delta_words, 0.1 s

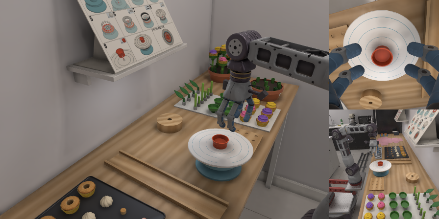R 218 439 726, 0 100 0, -71 0 -71, 63, tips 19 -39 141, 18 40 140, -18 40 141, -18 -40 140. Camera 652, -1 47 88, 100 2 0

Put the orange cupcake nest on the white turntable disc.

R right 11 up 9 near 15 tipaway 0 open 1t500500499i500500500m500500500r500499501
